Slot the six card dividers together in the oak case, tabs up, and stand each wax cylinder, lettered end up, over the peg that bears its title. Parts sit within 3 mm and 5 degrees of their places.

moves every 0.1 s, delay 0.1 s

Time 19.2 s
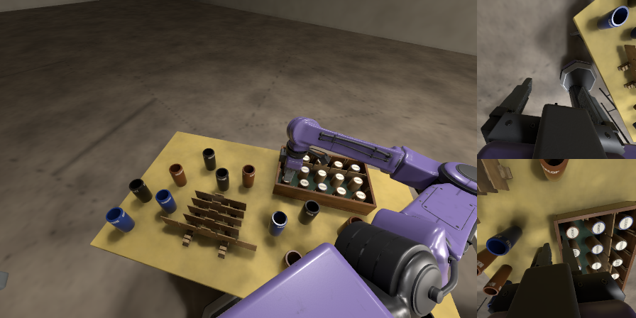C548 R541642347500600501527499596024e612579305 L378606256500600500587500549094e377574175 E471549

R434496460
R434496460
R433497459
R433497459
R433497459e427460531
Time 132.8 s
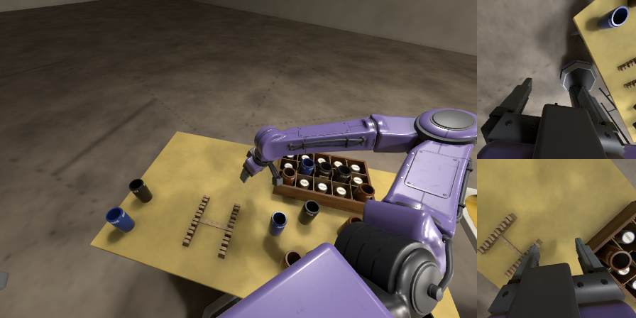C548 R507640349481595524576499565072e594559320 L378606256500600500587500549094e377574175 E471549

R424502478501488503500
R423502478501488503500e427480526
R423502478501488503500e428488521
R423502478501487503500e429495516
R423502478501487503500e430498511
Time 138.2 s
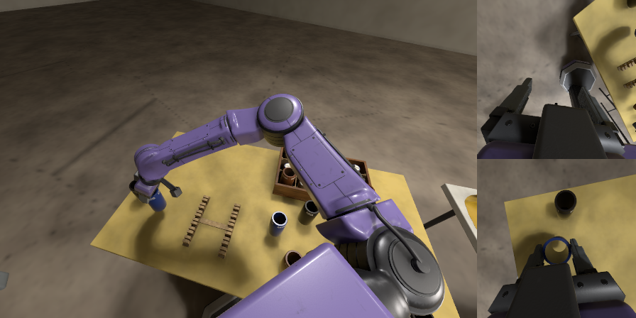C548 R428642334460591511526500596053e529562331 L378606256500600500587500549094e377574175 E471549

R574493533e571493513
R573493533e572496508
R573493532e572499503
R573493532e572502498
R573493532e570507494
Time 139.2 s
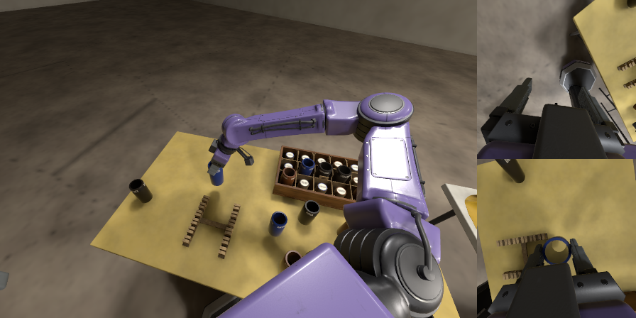C548 R482636359460591511526500596053e582564329 L378606256500600500587500549094e377574175 E471549

R573493533
R573493533500501499500
R573493533
R573494533
R573494533
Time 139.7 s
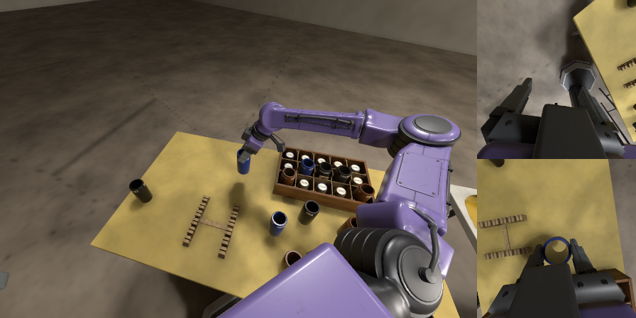C548 R510634372460591512527500596053e600570318 L378606256500600500587500549094e377574175 E471549

R573494533
R574494533
R574494533
R574495533
R573497533
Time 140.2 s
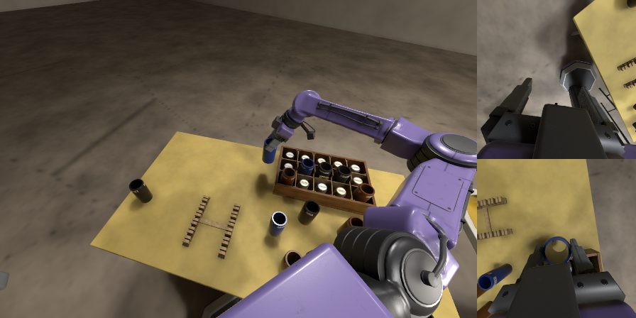C548 R537631384460591511527500596053e608575310 L378606256500600500587500549094e377574175 E471549

R571500532
R561505527
R548508521
R530508513
R516505507
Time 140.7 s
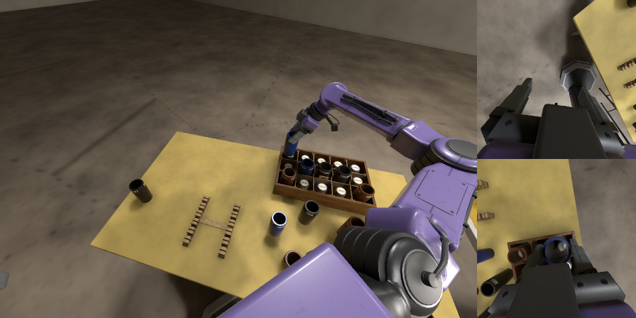C548 R559633394460591511527500596053e608576309 L378606256500600500587500549094e377574175 E471549

hold
hold
hold
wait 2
R499510500
R499521500
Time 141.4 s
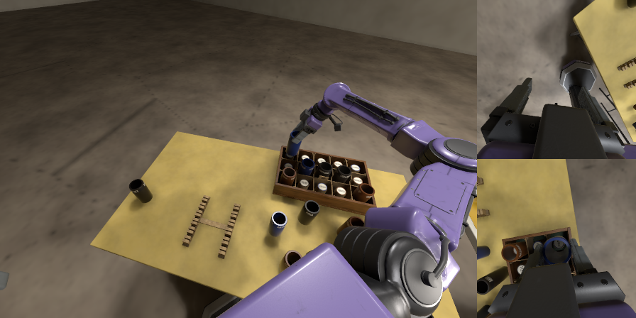C548 R560633395461591511527500596053e608576309 L378606256500600500587500549094e377574175 E471549

R499532500
R499538500500500501500
R500539500
R500537500
R500530500
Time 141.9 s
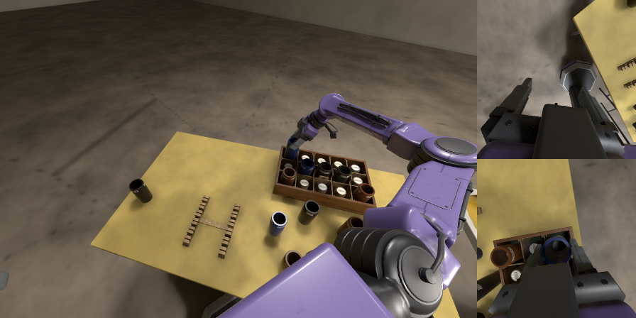C548 R560646395460591511527500596053e607576311 L378606256500600500587500549094e377574175 E471549

R500524500
R500514500
hold
hold
hold
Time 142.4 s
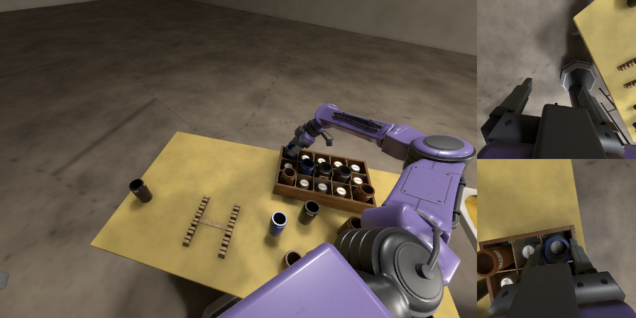C548 R560653395460591511527500596053e605576313 L378606256500600500587500549094e377574175 E471549

hold
R500501500500500500519
hold
hold
hold
R500493500
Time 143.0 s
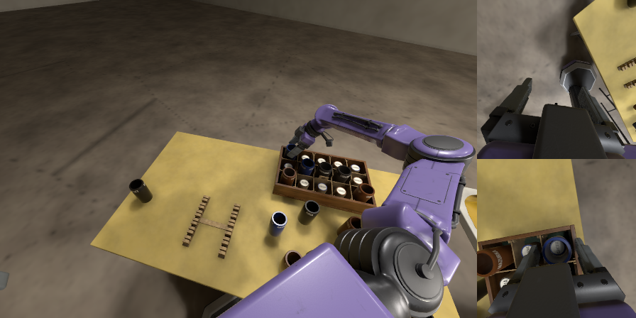C548 R560654395460591511527500596072e605577313 L378606256500600500587500549094e377574175 E471549

R500481500
R491469497
R476462493
R459465487
R443474483
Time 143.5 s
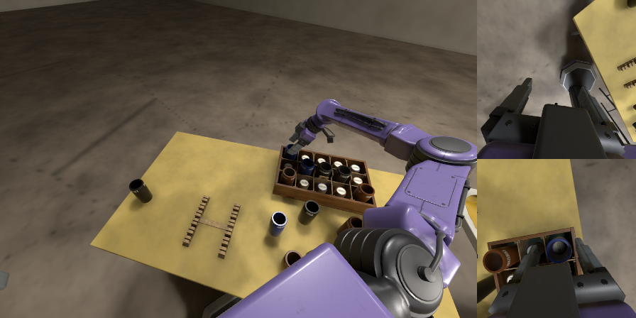C548 R556645394460591511527500596072e607576311 L378606256500600500587500549094e377574175 E471549

R433484480e493495509
R428492479e487494514
R426497478e482492518
R425499477e477491522
R425500477
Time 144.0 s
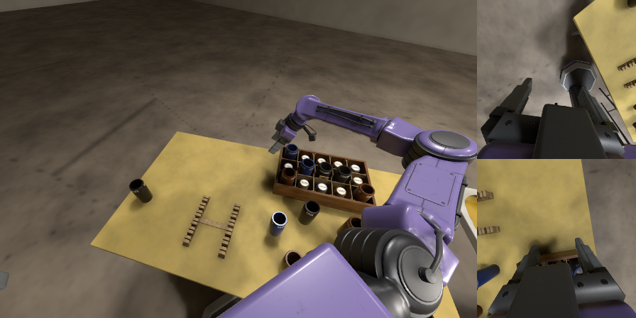C548 R534640387460591511527500596072e604574314 L378606256500600500587500549094e377574175 E471549

R425501477500500500500
R425502477
R425502477
R425502477e454486526
R425502477e452489524
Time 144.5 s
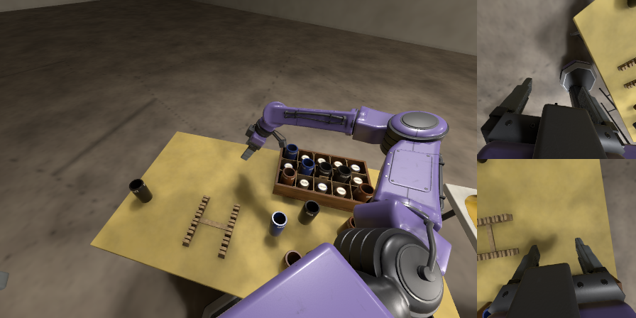C548 R506640379461591511527500596072e592568324 L378606256500600500587500549094e377574175 E471549

R425502477
R425502477
R425501478
R425501478e436493514
R425501478e435496510
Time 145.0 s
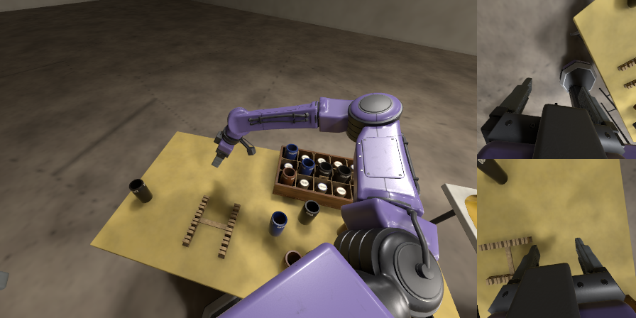C548 R474641370461591511527500596072e566563333 L378606256500600500587500549094e377574175 E471549

R425502478e434499506
R425501478e432501502
R425502478500500500500e431503497
R425501478e432505492
R425502478e431511488
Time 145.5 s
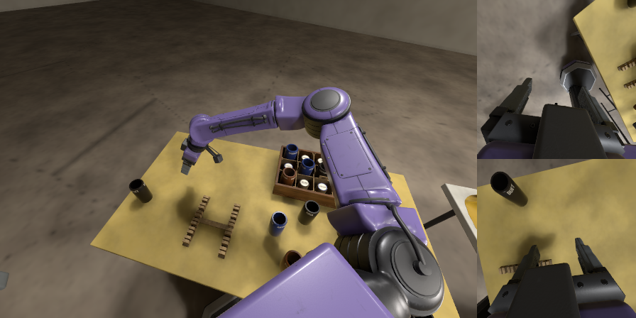C548 R446642362461591511527500596072e541563334 L378606256500600500587500549094e377574175 E471549

R425502478
R425502478
R425504478
R425505478
R432509480
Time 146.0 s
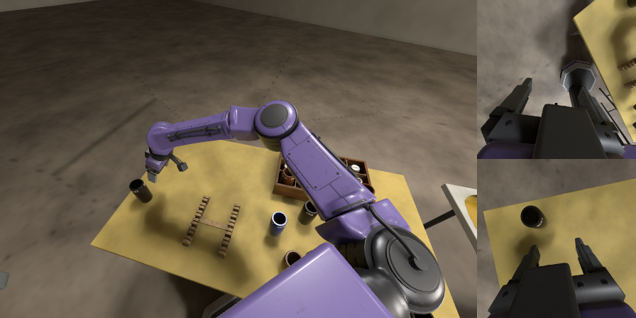C548 R418643353462592510527500596072e514570325 L378606256500600500587500549094e377574175 E471549

R444513484
R462512489
R479508494
R491504498
hold
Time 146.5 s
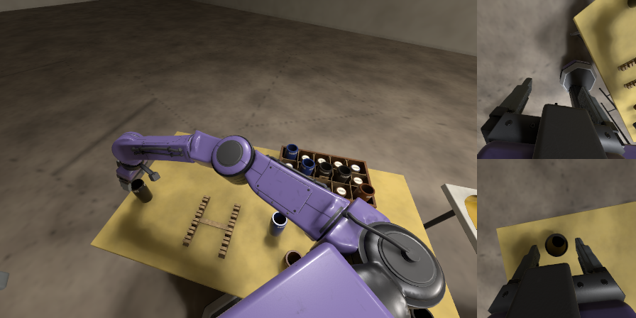C548 R401647348461592510527500596072e499579314 L378606256500600500587500549094e378574176 E471549

hold
hold
hold
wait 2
R500506501
R499512501
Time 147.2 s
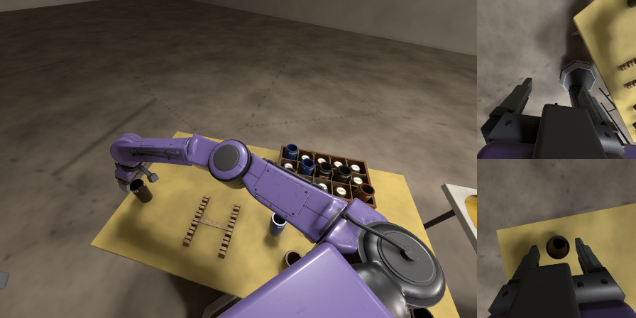C548 R399648348461591511527500596072e498580312 L378606256500600500587500549094e377574175 E471549

R499518500500499500500
R499519500
R500518500
R500516500
R500511500
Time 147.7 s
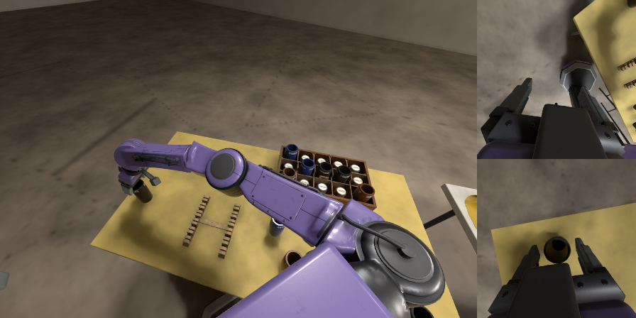C548 R399655348461591511526500596072e496585310 L378606256500600500587500549094e377574175 E471549

hold
hold
hold
hold
R501500500500500500477
hold
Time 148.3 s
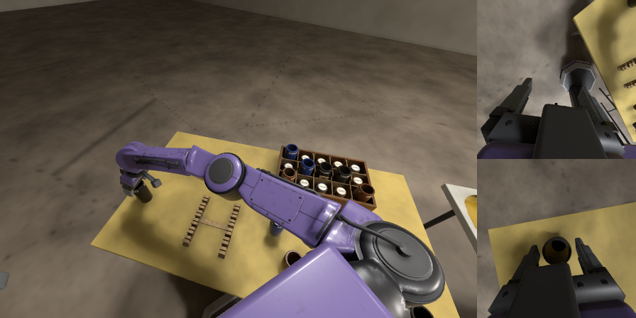C548 R399656348461591511526500596071e495586309 L378606256500600500587500549094e377574175 E471549

hold
R500500500500500500493
R501497500
R503487501
R508474502500501500500e517479522
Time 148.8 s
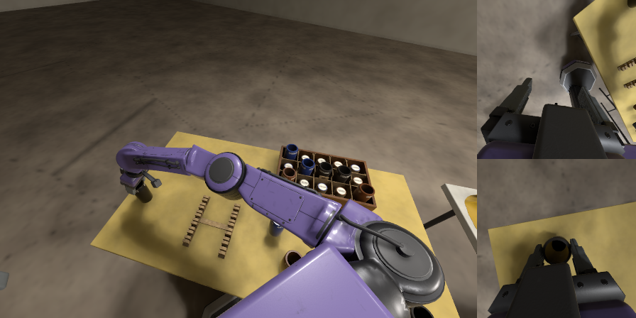C548 R399656348461591511526500596053e495586309 L378606256500600500587500549094e377574175 E471549

R523466505500502500500e534463537 Le501500500
R540464508500504500500e549454545
R557467511500505500500
R570472512499507500500
R577478513499507500500
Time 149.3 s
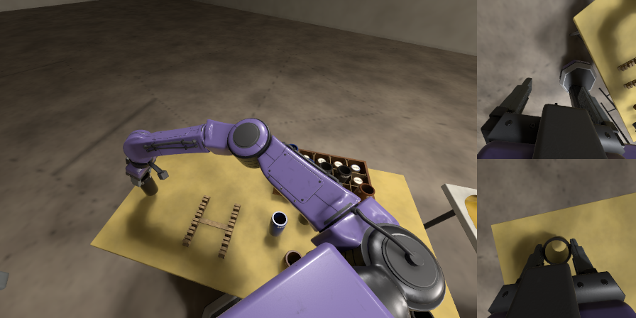C548 R413643351461591514531499595053e513569325 L378606256500600500587500549094e377574175 E471549

R579482513499508500500e572460525
R580486513499508499500e571467518
R580488513499509499500e571472512
R581489514499509499500e570476507
R580489514499509500500e571480502
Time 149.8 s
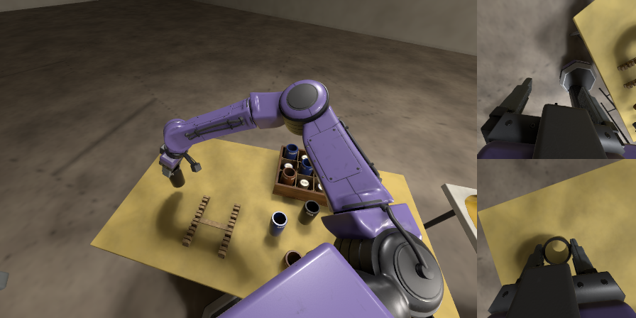C548 R443637357462591518541500591053e540555332 L378606256500600500587500549094e377574175 E471549

R580489514499510499500e571485498
R580489514499510499500
R580489515499510499500
R581489515499510499500
R580489515499510500500e573506480
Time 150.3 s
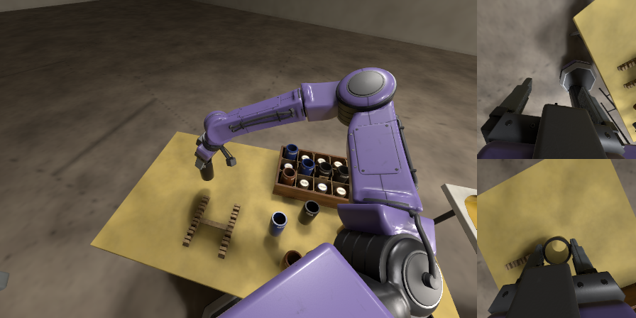C548 R473633362465591522553500585053e567551330 L378606256500600500587500549094e377574175 E471549

R580489515500511500500e573513476
R580490515500511500500e572520472
R580490515500511499500e569526468
R580490514499510499500e565534465
R580490514499510499500e562545461
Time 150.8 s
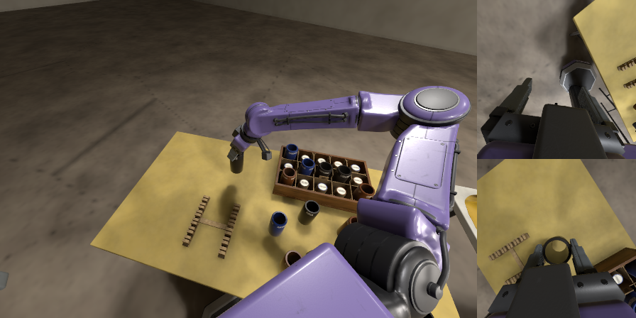C548 R504629368468591526564500577053e595558319 L378606256500600500587500549094e377574175 E471549

R580490515499510499500
R580491514499510499500
R580491515500511499500
R580491514500510499500
R580490515500510499500
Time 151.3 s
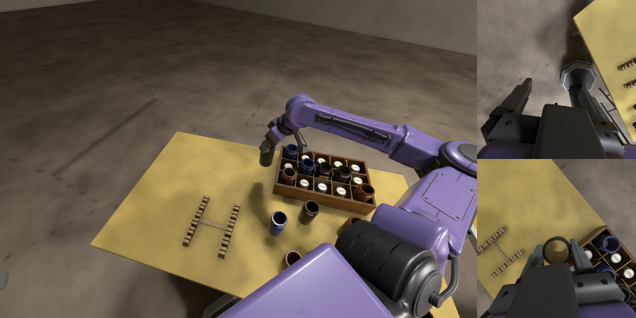C548 R533624374471591530573500568053e613581303 L378606256500600500587500549094e377574175 E471549

R581491515499510499500
R581491515499510499500
R582491515499510499500
R582492514499509499500
R583493514500509499504
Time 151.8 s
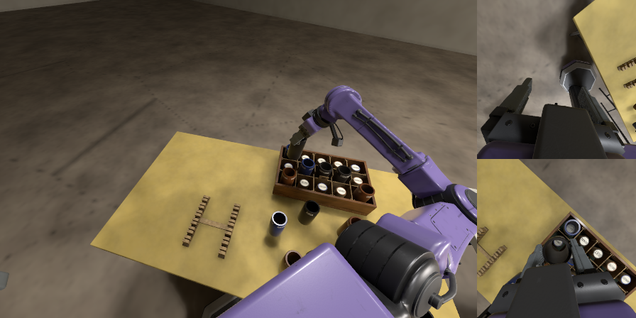C548 R563620380475591533581501559053e616597292 L378606256500600500587500549094e377574175 E471549

R582497514500509499500e500516488
R581502514500508499500e499514491
R569510512500507500500e498512494
R554517509499506500500e498510495
R535517506
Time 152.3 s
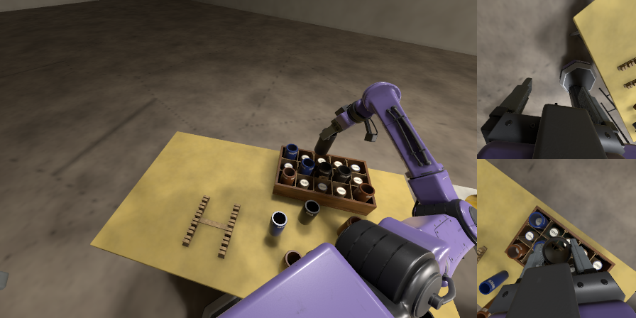C548 R591621385478591535586501551053e616602288 L378606256500600500587500549094e377574175 E471549

hold
R508506501500501499500
hold
hold
hold
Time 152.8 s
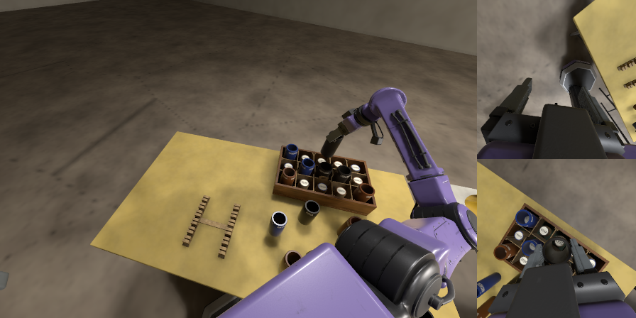C548 R596625385480591535587500549053e615603288 L378606256500600500587500549094e377574175 E471549

hold
R500511501
R499523502
R499537502
R500545502
R500548501
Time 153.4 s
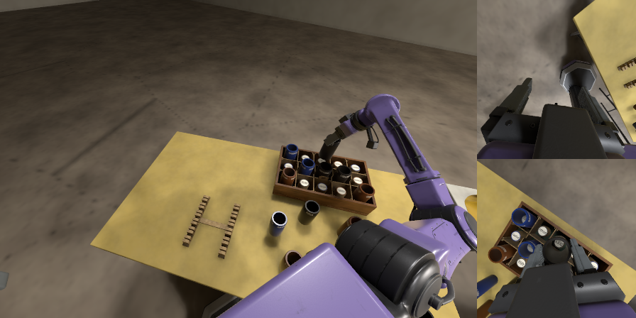C548 R595631386480591535587500549053e615604287 L378606256500600500587500549094e377574175 E471549

R500547500e499509491
R500543499
R500539499
R500531500
R500524500
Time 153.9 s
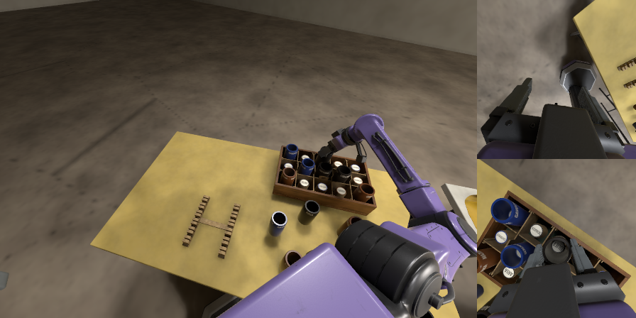C548 R595650386480591535587501549053e614608284 L378606256500600500587500549094e377574175 E471549

R500515500
hold
hold
hold
R500502500500500500500
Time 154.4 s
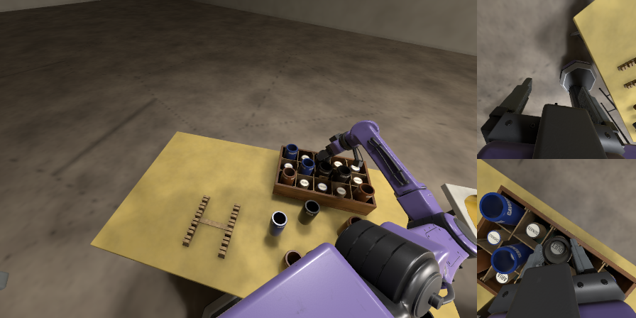C548 R595653386480591536587500549053e614609284 L378606256500600500587500549094e377574176 E471549

hold
hold
R500500500 B500500500
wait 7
R500500500500500500519
hold
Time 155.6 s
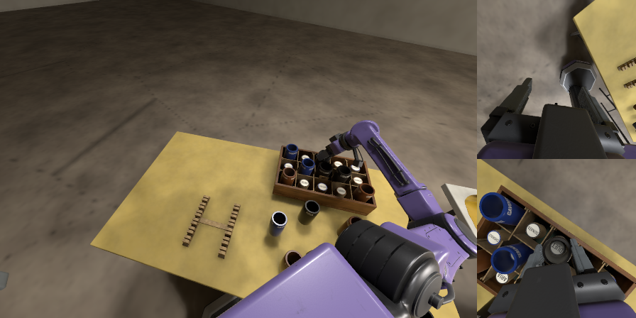C548 R595653386480591536587500549053e614609283 L378606256500600500587500549094e377574175 E471549

hold
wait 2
R500492500
R500480500
R499465493497501498500
R497452482492502496500e508480503
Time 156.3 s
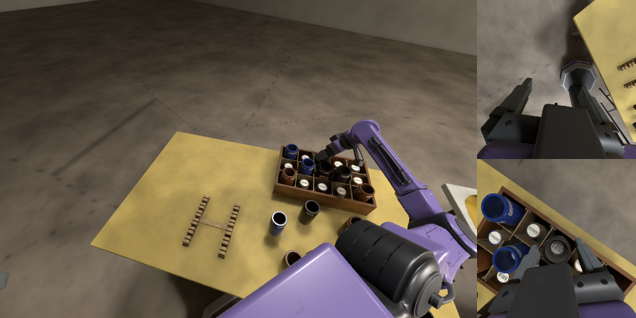C548 R595651386480591536587500549072e614608283 L378606256500600500587500549094e377574175 E471549

R493448465486504493500e510476500
R489453449482505491500e510477496
R487462436479505489500e511477491
R485469428477505488500e511477488
R486476431479505489500
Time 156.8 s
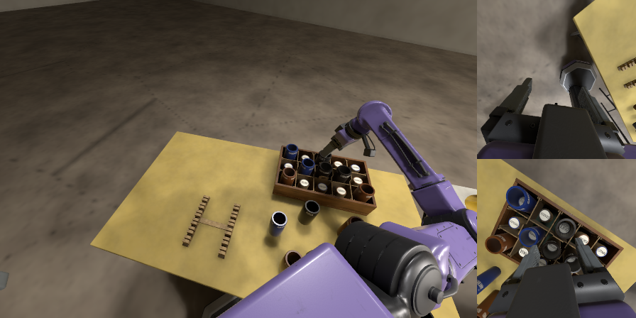C548 R592633370490598519590500544072e619600281 L378606256500600500587500549094e377574175 E471549

R488481440483504491500
R491487457488503494500
hold
hold
R499499496
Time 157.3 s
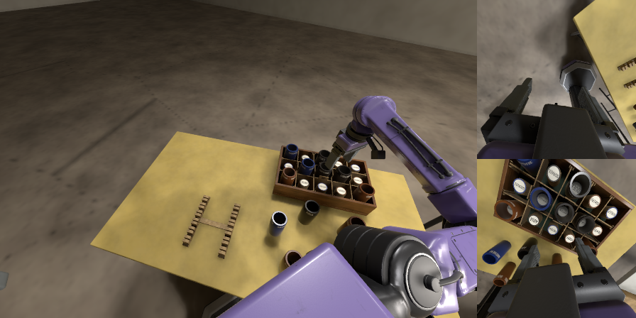C548 R588627352500600502592499540072e621594277 L378606256500600500587500549094e377574176 E471549

R500500498498500500500
hold
hold
hold
B500500498
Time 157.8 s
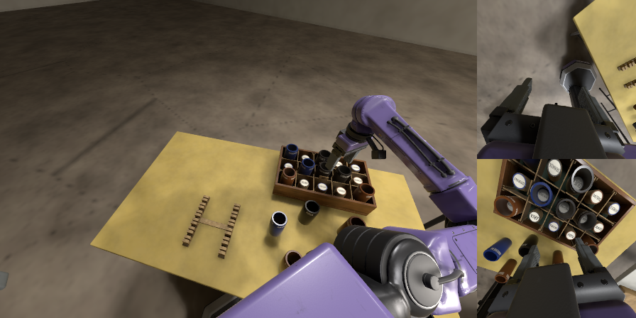C548 R588627351500600500592500540072e621594277 L378606256500600500587500549094e377574175 E471549

B500500493
B500500486
B500500478
R501500500 B500500471
B500500464
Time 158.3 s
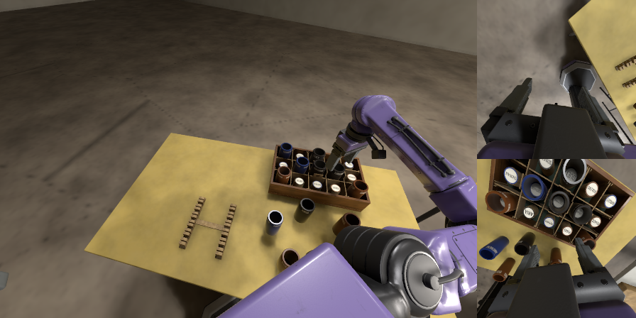C548 R588627351500600500592500540072e621594277 L378606256500600500587500549094e377574175 E471549

L500500501 B500500458
R501500500 B500500452
B500500446
R501500499 B500500440
L501500501 B501500434
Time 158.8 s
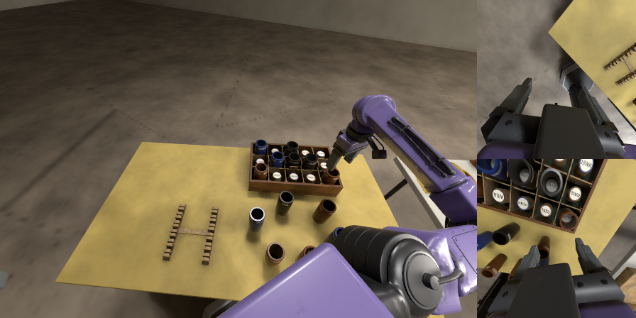C548 R588627351500600500592500540072e621594277 L378606256500600500587500549094e377574175 E471549

B501500430
B501500425
R501500500 B500500422
B500500418
B500500416
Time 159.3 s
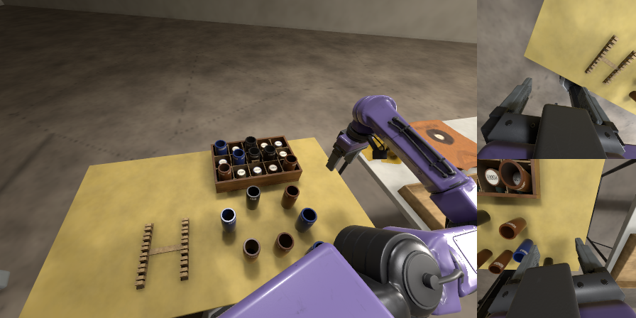C548 R589627351500600500592500540072e621594277 L378606256500600500587500549094e377573175 E471549

B501500414
B501500413
L500500501500501500500 B501500411
B500500410
B500500411
